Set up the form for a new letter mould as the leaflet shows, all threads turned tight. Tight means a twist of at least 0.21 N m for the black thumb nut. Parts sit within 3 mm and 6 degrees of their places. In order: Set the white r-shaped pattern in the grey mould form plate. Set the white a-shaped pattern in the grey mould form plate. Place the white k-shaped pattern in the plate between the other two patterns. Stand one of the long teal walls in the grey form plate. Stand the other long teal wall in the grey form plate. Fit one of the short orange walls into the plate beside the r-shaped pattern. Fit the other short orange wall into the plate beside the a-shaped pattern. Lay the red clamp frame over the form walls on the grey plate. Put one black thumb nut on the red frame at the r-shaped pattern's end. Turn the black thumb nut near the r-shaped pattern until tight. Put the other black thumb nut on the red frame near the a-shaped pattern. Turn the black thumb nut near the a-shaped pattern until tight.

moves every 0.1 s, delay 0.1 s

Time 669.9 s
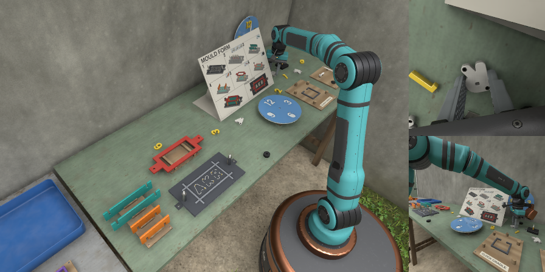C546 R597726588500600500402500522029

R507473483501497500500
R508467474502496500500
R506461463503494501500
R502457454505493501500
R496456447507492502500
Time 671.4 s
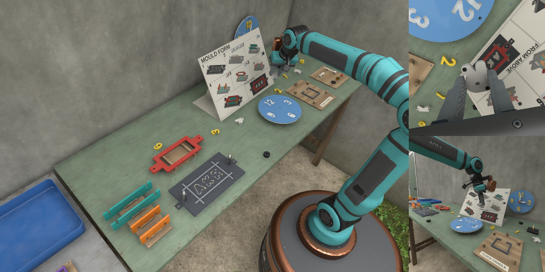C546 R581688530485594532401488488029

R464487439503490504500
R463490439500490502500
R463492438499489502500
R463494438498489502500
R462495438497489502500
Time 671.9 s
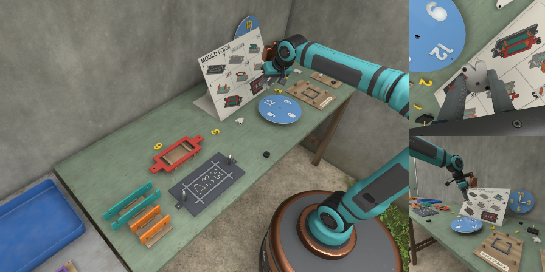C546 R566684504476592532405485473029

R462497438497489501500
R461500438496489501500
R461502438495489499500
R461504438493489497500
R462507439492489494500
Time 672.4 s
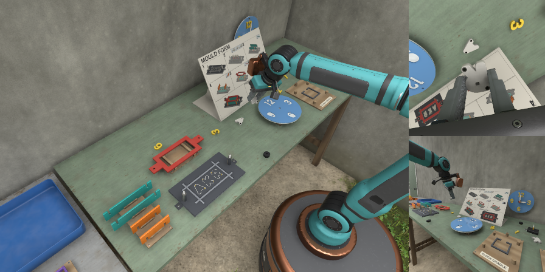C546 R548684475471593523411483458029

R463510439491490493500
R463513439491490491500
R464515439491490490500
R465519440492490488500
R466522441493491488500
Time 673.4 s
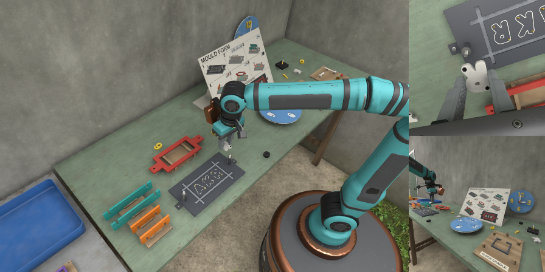C546 R518703426496600501423498437029

R483542465499494496500
R489535475499495498500
R493527483
R498518491
R500511496
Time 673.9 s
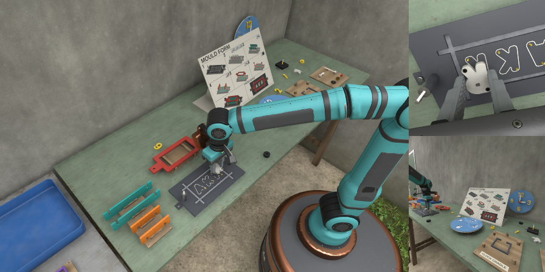C546 R513718415500600500427500431029

R501505499
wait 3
R501499500
hold
R501500501
R502500501
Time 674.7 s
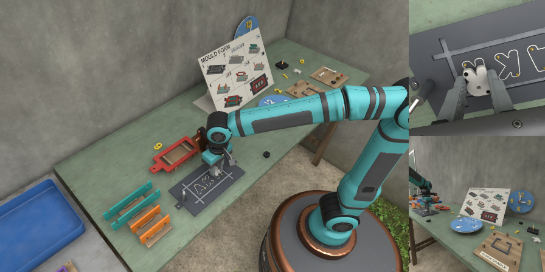C546 R513720415500600500427500431029

hold
hold
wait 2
R502500500500501500500
R503503499499502499500
R503505499
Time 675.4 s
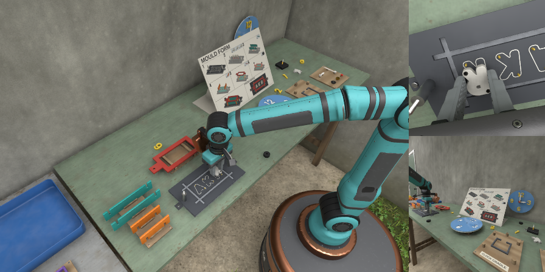C546 R513720415500600500427500432029

R503505499
R501499500500500500500
hold
R501499500
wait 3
R502499499
R502497499500500499500
hold
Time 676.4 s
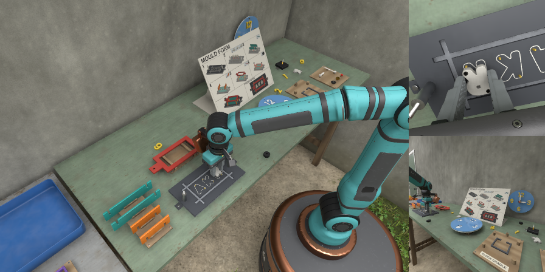C546 R514721415501600499426500433029

R502496499501500501500
R503498499502500503500
R503500498
R502503499
R501504500
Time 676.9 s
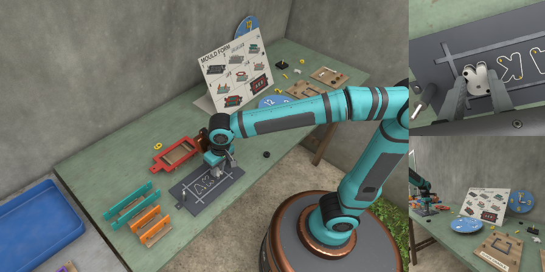C546 R514721414499600501426500433029

R501505500
R501505500
R501505500
R501504500
hold
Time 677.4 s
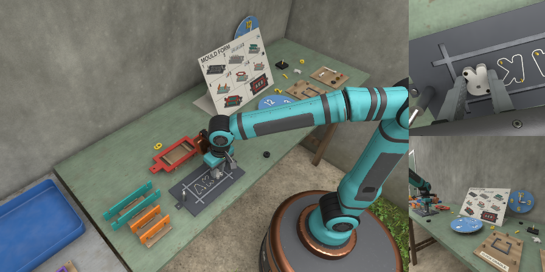C546 R514722414499600501426500433029

R501499500
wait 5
R501498500
R501497500
R501496500
R501497501501500502500
hold
R501501501
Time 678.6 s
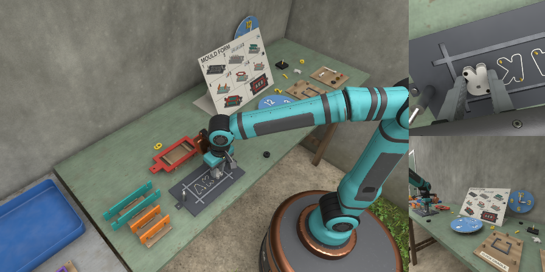C546 R514722414499600501426500433029

R501503501501500501500
R501504500
R501504500
hold
R501499500
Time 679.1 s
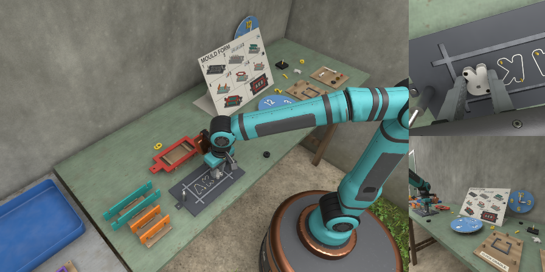C546 R514722414497600502426499433029

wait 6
R501498501
R501497501
R501496501501500501500
R500497501502501503500
R500499501503501504500
R500501501
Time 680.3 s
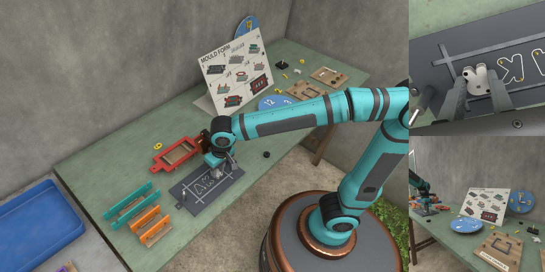C546 R514722414496600503426499433029

R500502502
R500504502
hold
R501499500500500500500
R501498501
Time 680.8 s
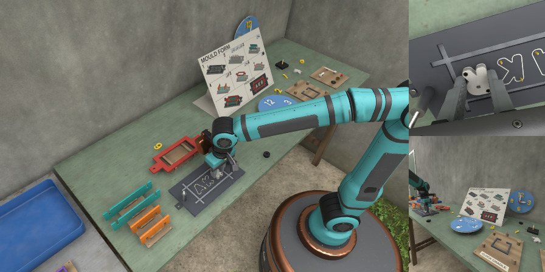C546 R514722414494600504426498433029

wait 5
R500497502
R500496502501501501500
R501495502502501502500
R501496501503501503500
R501499501
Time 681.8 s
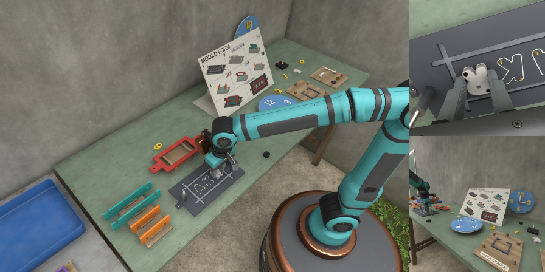C546 R514722414494600504426498433029

R501501501
R501503501
R501504502
hold
R501499501
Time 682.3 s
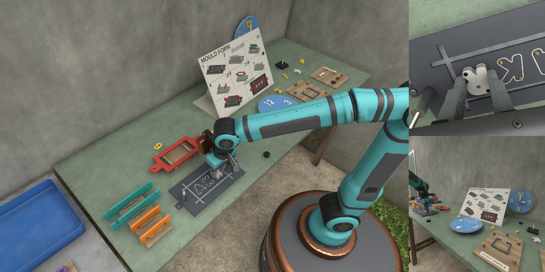C546 R514722414492600505426498433029

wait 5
R501498501501500500500
R501497502
R501496501
hold
R500497500501501501500
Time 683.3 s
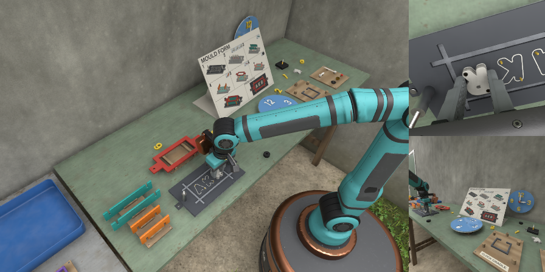C546 R514722414493600506426498433029

R500500500
R500502500
R500504500
R500504501
hold
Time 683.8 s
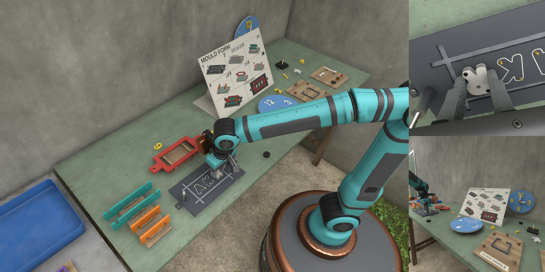C546 R514722414492600506426498433029

hold
R500502500
R500500500
R500497500
R500496501
hold
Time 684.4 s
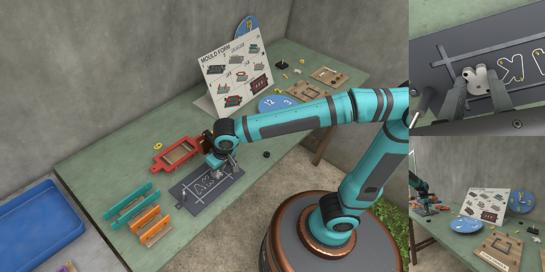C546 R514722414492600506426498433029

R500498501501500501500
R500500501
R500502501
R500503501
R500504501
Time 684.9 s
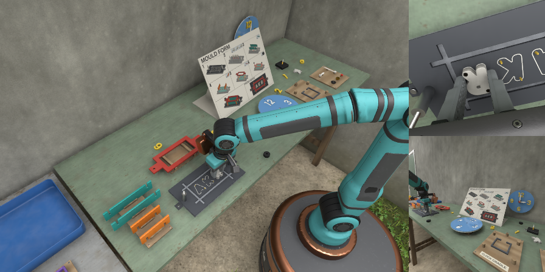C546 R514722414492599506426498433029

hold
R501499500500500500500
hold
hold
R501499501
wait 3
R500498501
R500497501501501501500
R501496501
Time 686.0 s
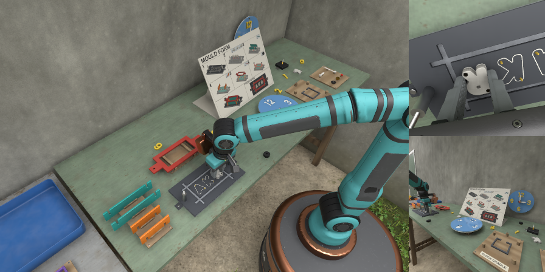C546 R514722414492600506426498433029

R501496501502501502500
R501498501
R501500501
R501502501
R501503501
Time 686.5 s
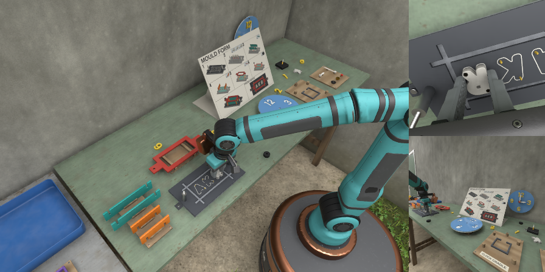C546 R514722414491599507426498433029

R501503501
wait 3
R501500501
R501498501
R501496502
R501496502502500501500
R501497503
R501499502
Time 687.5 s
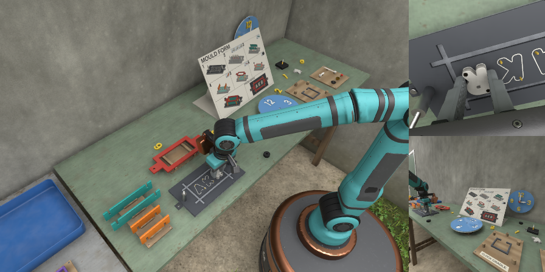C546 R514722414491599507426498433029

R501501502
R501503502501501500500
R501504502
hold
R501499501
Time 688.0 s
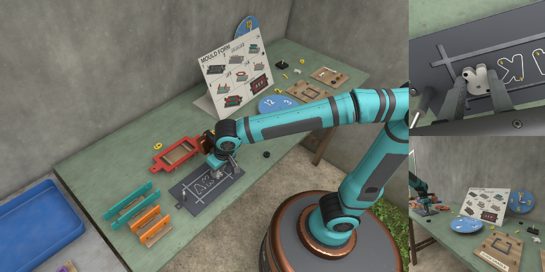C546 R514722414490599508426498433029

hold
hold
hold
hold
hold
R501499500500500500500
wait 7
R501499500500500500510
R501499500500500500508
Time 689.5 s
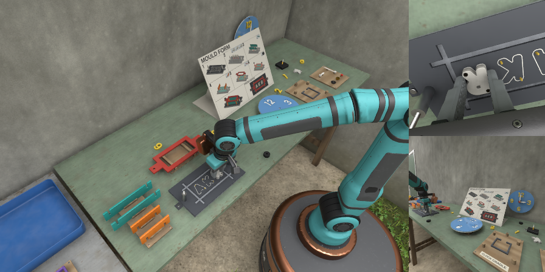C546 R514722414491599508426499433039

hold
hold
R502497500
R502488502501502501500
R503478506501504501500
R505463513502509503500
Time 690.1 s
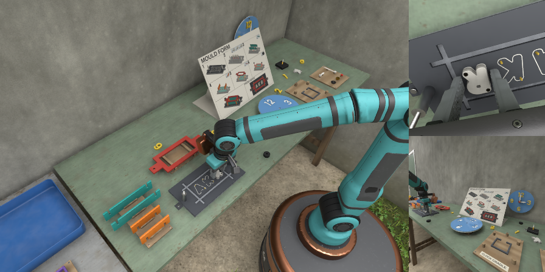C546 R514721415491599509425499434037

R508452522501513506503
R511445536500519514500
R515445549498523520506
R519453562497527522500
R523465570497529519504
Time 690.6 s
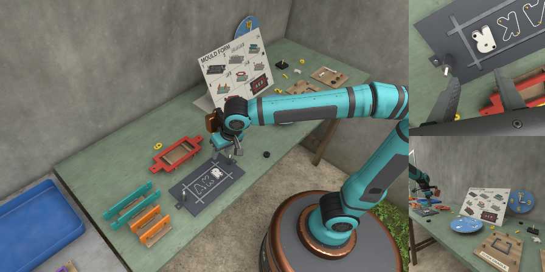C546 R517703426480597512414488450046

R525481576498530512500
R528495579499531505500
R530511578502532494500
R531522575506532485500
R530532569509531478500
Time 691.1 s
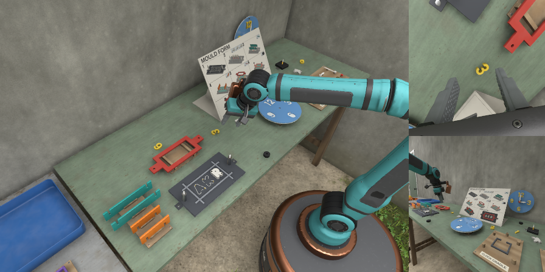C546 R529696460474594522403475496050

R528537562511529477500
R524537551511524482500
R518534539510519488500
R512525525507512494500
R508518515504507497500
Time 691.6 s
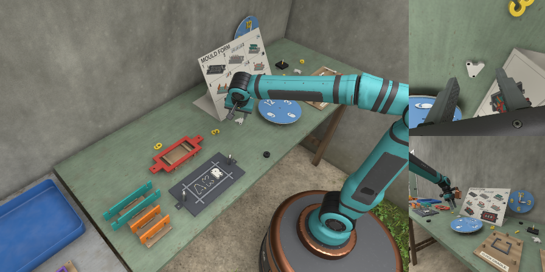C546 R539709482508593536404497529050

R504508507502503499500
hold
hold
R501500500
hold
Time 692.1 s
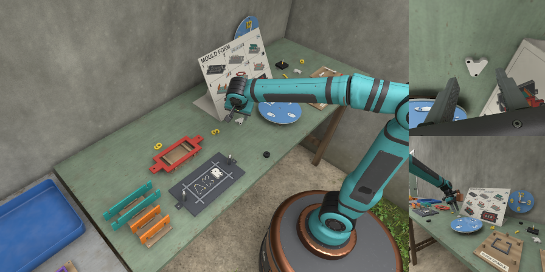C546 R541714486513591539406498535050

hold
hold
R501504501
R501510504
R501518507
R502522508
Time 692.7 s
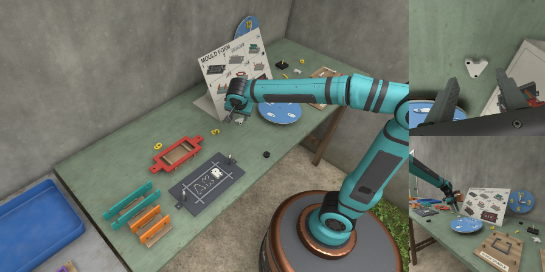C546 R541716487513591539406498535050

R502520508
R503516506
R503511505
R502508503
hold
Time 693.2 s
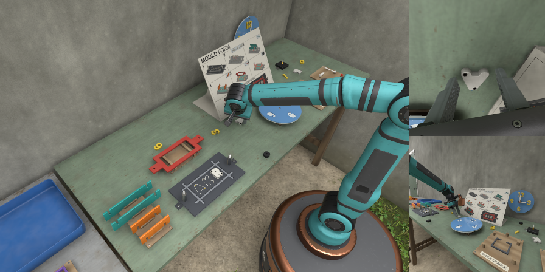C546 R541724490513591539406498535050

hold
hold
R501499499500500500474
hold
hold
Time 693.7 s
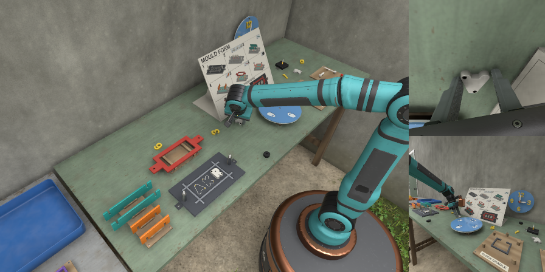C546 R541725490513591539406498535034

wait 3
R499491496500498500500
R497483490499495500500
R491472479497490503500
R486466467495485506500
R478461453492478513500
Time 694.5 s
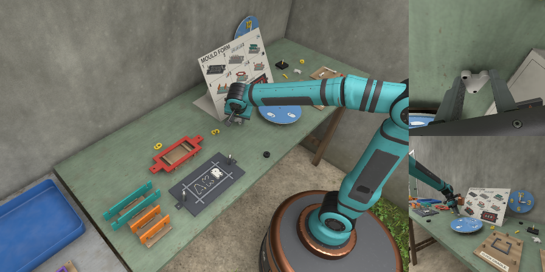C546 R539719486509592538404498528034

R472460442491472518500
R468461435491468522500
R466464430492466522500
R465469427495466517500
R465474424498465510500
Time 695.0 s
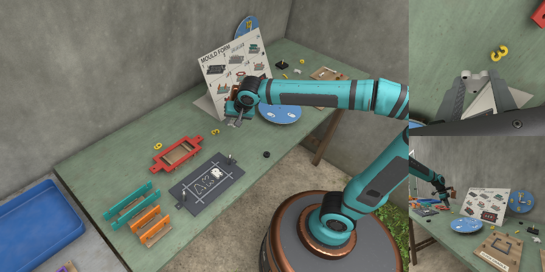C546 R528705464476594525403477492034

R465481421502466504500
R466488420505466500500
R467496421508468496500
R468505422511469492500
R469516425514470491500
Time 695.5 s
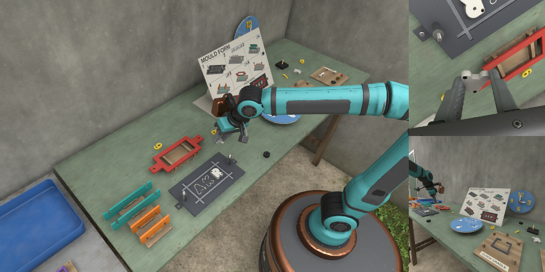C546 R513697431461591512420473446034

R470526429516472492500
R473536438515474495500
R477543448513477498500
R484541463508482500500
R490534476505487502500
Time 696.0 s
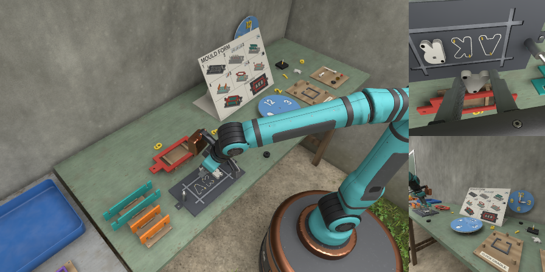C546 R501709403465592518447496416034

R496523488
R499514495
R500507499
hold
R501500500
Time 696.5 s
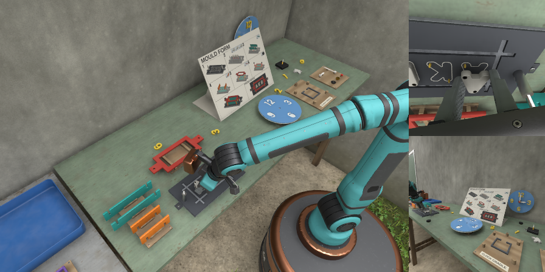C546 R498719397461591517457499410034

hold
hold
R501499500500500499500
R501500499
R502501499
R502502499500500499500
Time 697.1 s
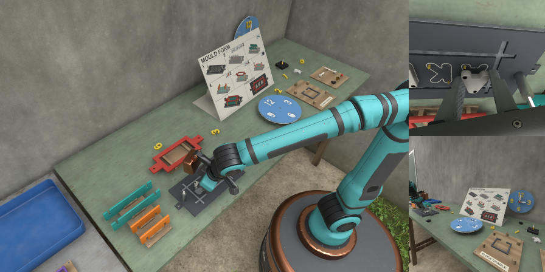C546 R498720396462591517457499410034

R502502500
R501503500
R501504500
R501505500
R501504500
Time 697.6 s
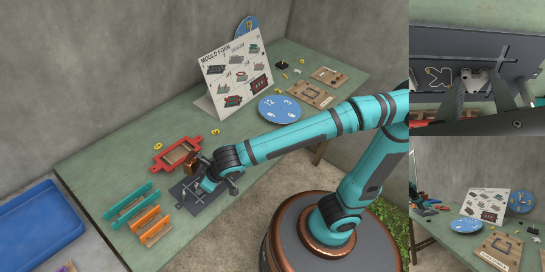C546 R498722396463591517457500410034

hold
hold
R501499500500500500500
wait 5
R501499500500500500510
R501499500500500500508
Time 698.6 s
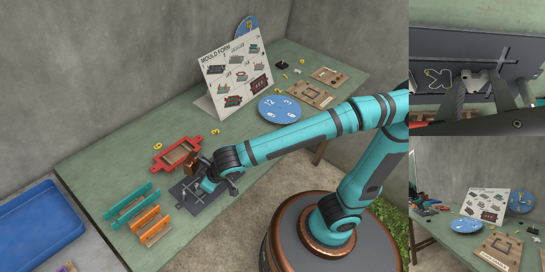C546 R498722396463591517457499410037

hold
hold
R502496501
R504488504500501500500
R508479510499502500500
R515471520498505499500
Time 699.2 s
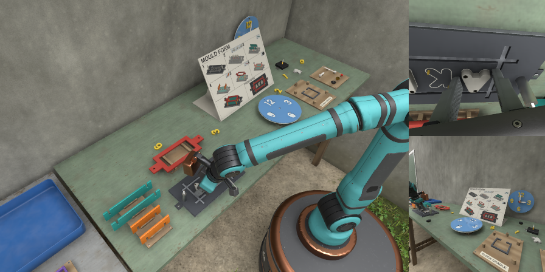C546 R498721397463591517456499410042

R524468532497507499500
R534466546497510499500
R541467556496512499500
R545469563495514500500
R546473566495515500500
